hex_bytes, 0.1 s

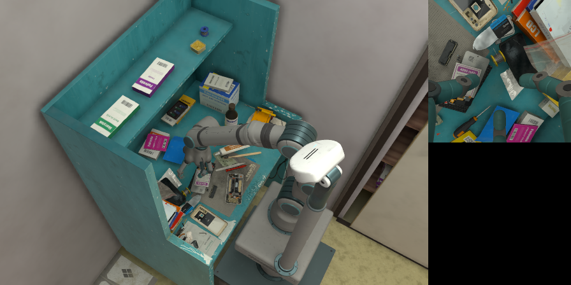R -112 1528 847, -27 96 -12, -93 -22 31, 70, tips 0 -45 179, 39 22 179, -38 22 179. Camera 1677, -1 84 54, 100 1 0

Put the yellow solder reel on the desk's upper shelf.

8477E28D880082A84F9EF800800800800800800800800800
